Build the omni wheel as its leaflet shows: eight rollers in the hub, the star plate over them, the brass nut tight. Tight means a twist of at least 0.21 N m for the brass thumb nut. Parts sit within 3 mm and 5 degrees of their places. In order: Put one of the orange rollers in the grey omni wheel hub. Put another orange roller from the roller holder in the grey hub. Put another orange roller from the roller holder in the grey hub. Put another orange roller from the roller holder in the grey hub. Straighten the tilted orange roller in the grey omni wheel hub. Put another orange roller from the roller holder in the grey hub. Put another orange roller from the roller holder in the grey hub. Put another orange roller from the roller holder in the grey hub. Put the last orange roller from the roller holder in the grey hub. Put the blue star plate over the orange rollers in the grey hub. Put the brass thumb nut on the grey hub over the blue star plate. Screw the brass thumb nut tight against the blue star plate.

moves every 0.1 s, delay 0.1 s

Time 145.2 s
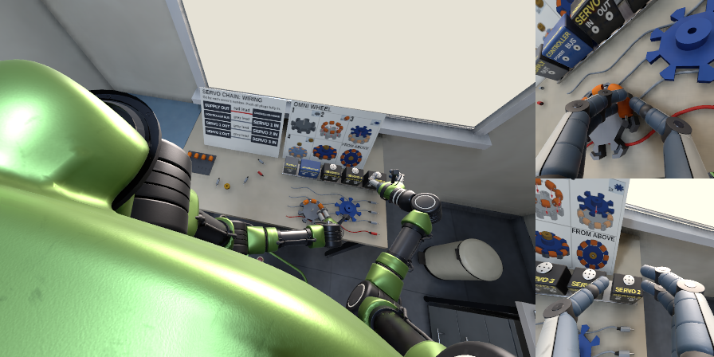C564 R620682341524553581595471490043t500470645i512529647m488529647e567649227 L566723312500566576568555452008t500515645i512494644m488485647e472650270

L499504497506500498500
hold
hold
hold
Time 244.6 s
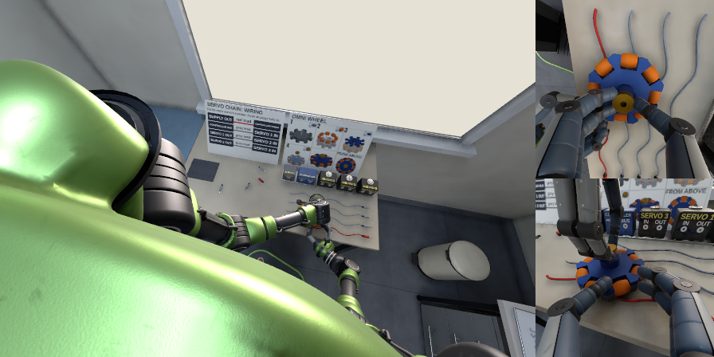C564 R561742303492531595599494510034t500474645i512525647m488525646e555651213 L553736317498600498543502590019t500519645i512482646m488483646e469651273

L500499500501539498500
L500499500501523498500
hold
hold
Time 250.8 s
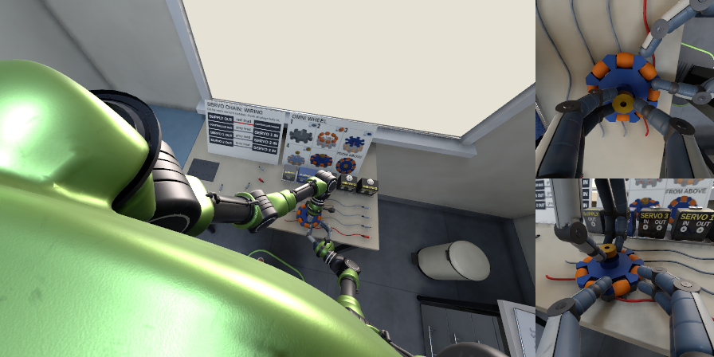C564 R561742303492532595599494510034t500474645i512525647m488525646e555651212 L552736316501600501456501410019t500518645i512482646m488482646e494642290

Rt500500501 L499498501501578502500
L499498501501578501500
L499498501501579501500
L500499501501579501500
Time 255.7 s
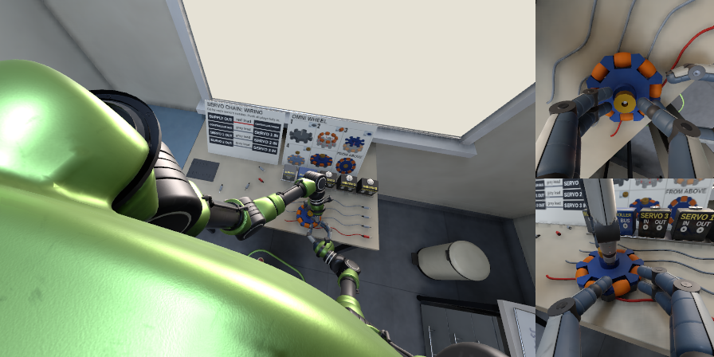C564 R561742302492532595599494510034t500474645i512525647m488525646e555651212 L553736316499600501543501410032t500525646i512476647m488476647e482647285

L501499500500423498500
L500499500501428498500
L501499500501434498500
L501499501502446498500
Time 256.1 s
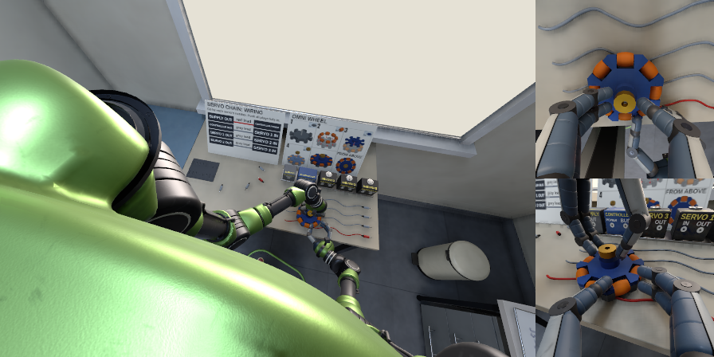C564 R561742303492532595599494510034t500474646i512525647m488525646e555651212 L553736317498600499596502472032t500525646i512476647m488476647e470650276

L502499501502460498500
Rt500499500 L502499500502476498500
hold
Rt500499499
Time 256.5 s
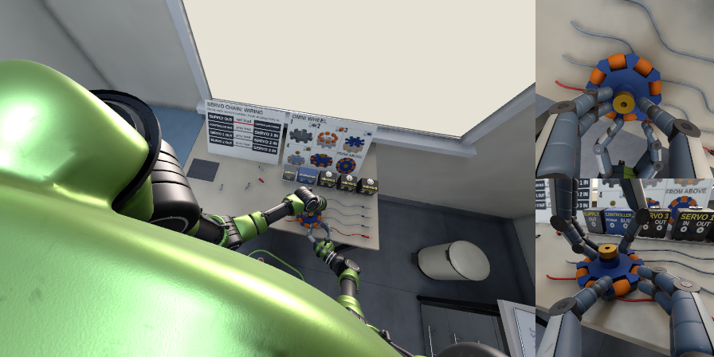C564 R561742303492532595599494510034t500474646i512525647m488525646e555651212 L553736317499600500597501523032t500525646i512476647m488476647e466651273

hold
hold
hold
L499500499500503500500t500494500i500505500m500506500
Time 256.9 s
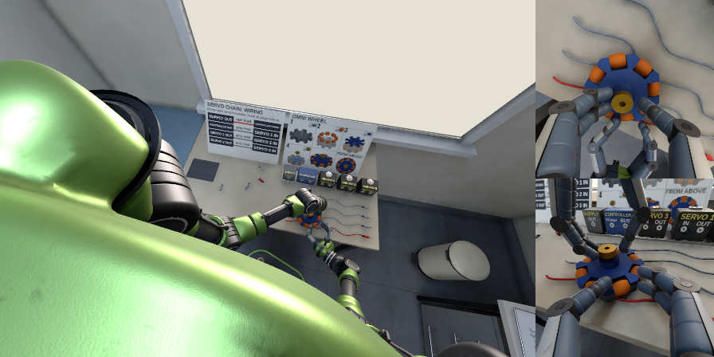C564 R561742303492532595599494510034t500474645i512525647m488525646e555651212 L553736317500600500597500526032t500525646i512476647m488476647e466651272

L499500499500507500500
Rt500500501 L499500499500516500500i500505500m500506500
L499500500500525500500t500494500i500505500m500507500
L499500499499541500500t500499500i500506500m500501500
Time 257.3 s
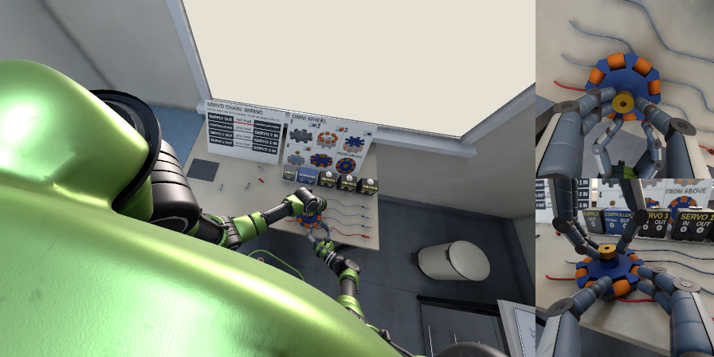C564 R561742303492532595599494510034t500474645i512525647m488525646e555651212 L553736317500600501599500513023t500520646i512480647m488481647e466651273

L500500499499554500500t500495498i500503499m500504498
L500500499499566500500t500489496i500506498m500507497
L501500499499573499500t500484493i500509496m500511496
L500499499499577499500t500484493
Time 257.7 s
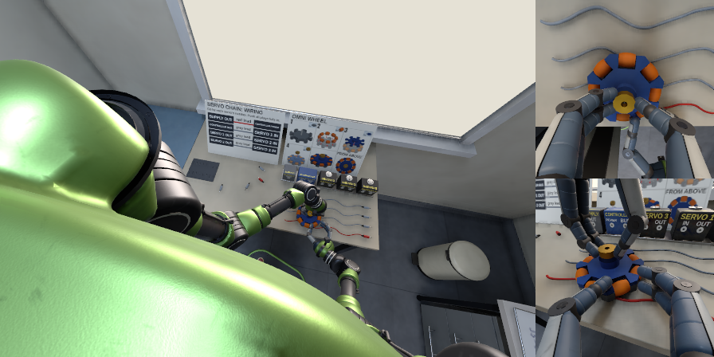C564 R561742303492532595599494510034t500474646i512525647m488525646e555651212 L553736317499600501591501460020t500520646i512482647m488482647e470650276

L499499499499578499500t500484493i500510496m500512496
L499498500499578500500t500485494
L499498500499578500500
L499498500499578501500
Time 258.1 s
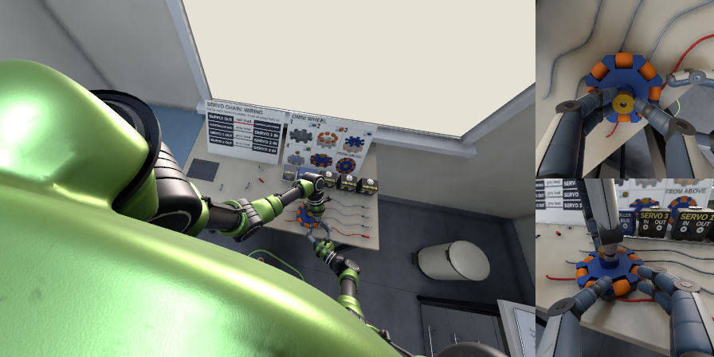C564 R561742303492532595599494510034t500474646i512525647m488525646e555651212 L553736316501600501519501402019t500519645i512483646m488483647e485646287

L499498500499578501500
L498498501499578502500
L498498501500578502500
L499498501500578502500
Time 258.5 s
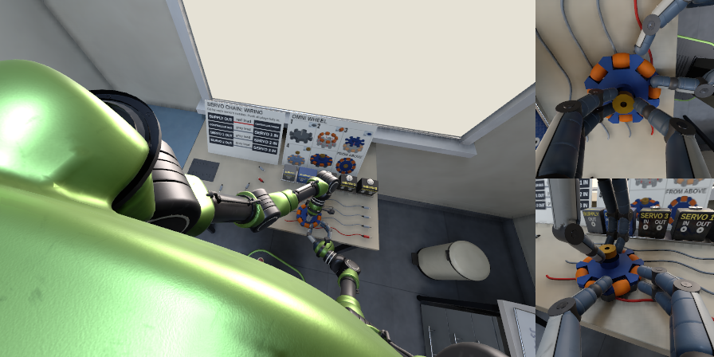C564 R561742303492532595599494510034t500474646i512525647m488525646e555651212 L552737316501600500447501415019t500519645i512483646m488483647e494642291

L499498501500578501500
L499498501500578501500
L499498501501578501500
L500498501501578501500
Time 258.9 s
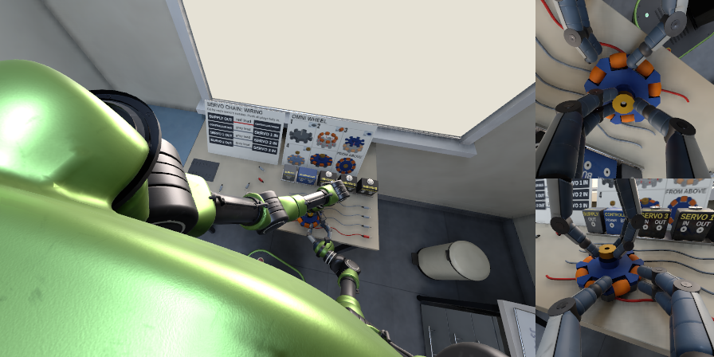C564 R561741303492532595599494510034t500474646i512525647m488525646e554651212 L552737317501600499401501485019t500519645i512483646m488483647e500640288

L500498501501578501500
L500498501501578501500t500489496i500507498m500509497
L500499501501578500500
L500499501501578500500
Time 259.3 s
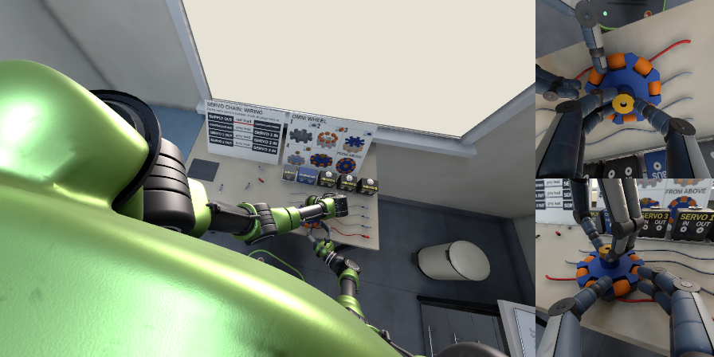C564 R561741303492532595599494510034t500474646i512525647m488525646e555651212 L553737317501600499424501565019t500519645i512482646m488483647e493644281

Rt500499499 L499499500501578500500
L499499500501578500500t500489497
L499499500501578500500t500488496
L499499500501573500500t500487496i500509497m500511497
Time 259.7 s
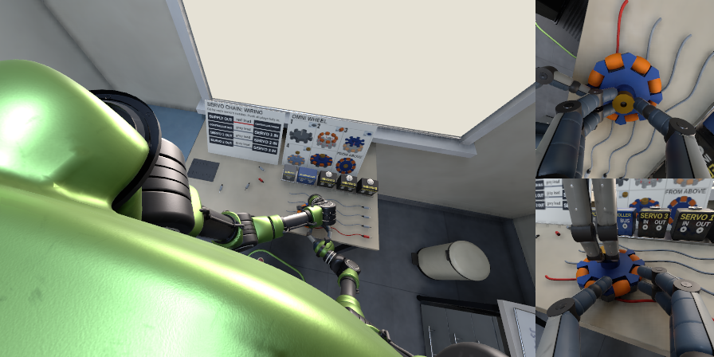C564 R561742303493532595599494510034t500474645i512525647m488525646e555651212 L553737317499600499511501599019t500519645i512482646m488482647e475650274

L499499500501568499500t500485494i500510496m500512496
Rt500500501 L499499500501555498500i500511496
L499499500501541498500
L499499500500525499500t500485494
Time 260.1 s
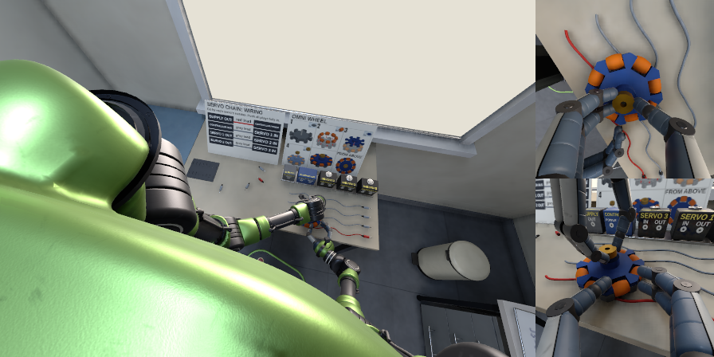C564 R561742303493532595599494510034t500474645i512525647m488525646e555651212 L553736317499600500566501575019t500518645i512482646m488482647e468651272

hold
hold
hold
hold
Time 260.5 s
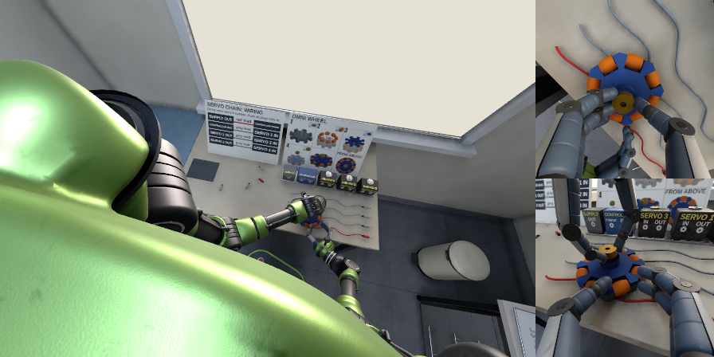C564 R561742303493532595599494510034t500474645i512525647m488525646e555651212 L553736317499600500578500563019t500518645i512482646m488482647e466651272

hold
R499504498 L499499500500496499500t500490497i500507498m500508498
R499505498 L499499500500492499500t500498499i500502499m500502499
L499499500500484500500t500501500i500499500m500499500
L499499500499475500500t500502500i500498500m500498500
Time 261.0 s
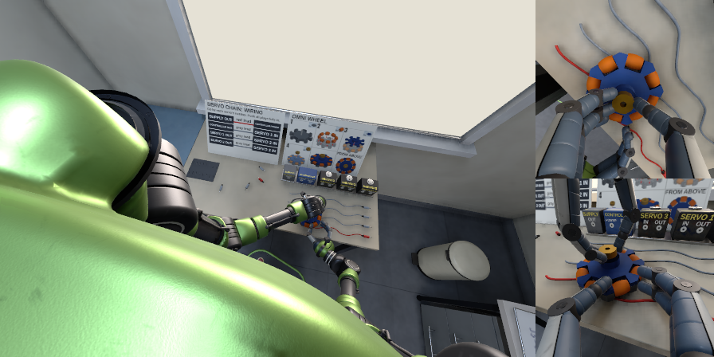C564 R561742303492531595599494510034t500474645i512525647m488525646e555651213 L553736317500600501576499565020t500519645i512482646m488482647e466651272

L499499500499461500500t500503500i500497500m500497500
R499505499t500499501 L499499499500448500500t500505500i500495500m500495500
L499499500500437500500t500505500i500495500
L499499500501431500500i500497500
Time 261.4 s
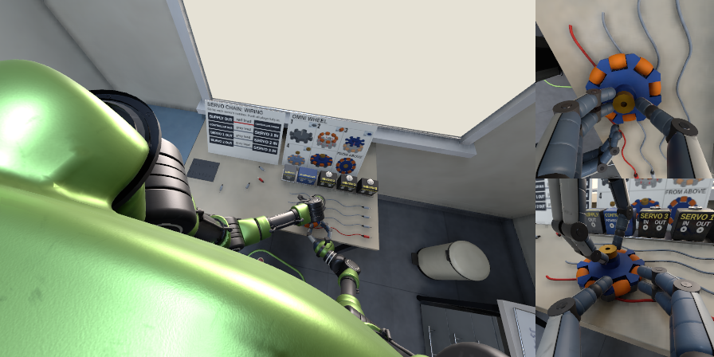C564 R561742303492531595599494510034t500474645i512525647m488525646e556651213 L553736317500600499548501588027t500523646i512479647m488478647e470651273

R499505499 L499499501501427500500t500501500m500499499
L499499500501426501500
L499499500500426501500
L499499499500426501500
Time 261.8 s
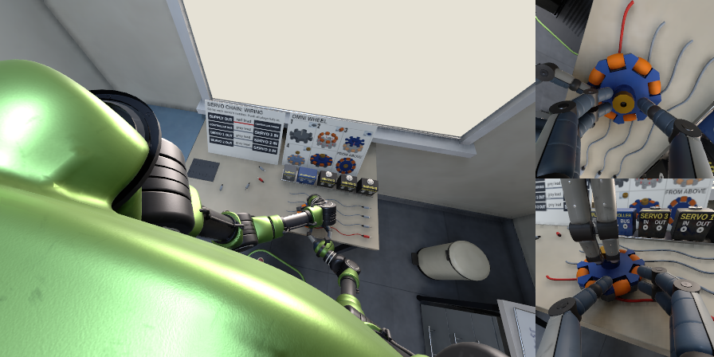C564 R561742303492531595599495510034t500474646i512525647m488525646e556651214 L553736318501600500473501596033t500526646i512476647m488476647e481649276

L499499499500426501500
L499499499499426501500
Rt500498500 L499499499499426501500
L498499498498426501500
